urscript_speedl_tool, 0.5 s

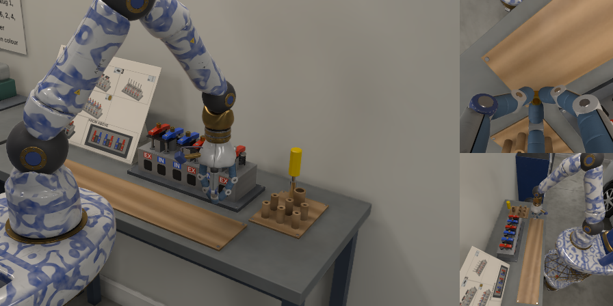R -9 652 1141, 0 100 -1, 12 1 99, 7, tips 0 -12 146, 10 6 146, -10 5 146. Base. Camera 737, 2 43 90, 100 -4 0

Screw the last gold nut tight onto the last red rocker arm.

speedl(in_tool([-0.029, 0.152, -0.094, 0.01, -0.01, -2.14]), a=5)
rq_move(255)
set_thumb([0.000, 0.000, 0.000])
set_index([0.000, 0.000, 0.000])
set_middle([0.000, 0.000, 0.000])
set_base([0.000, 0.000, 0.000])
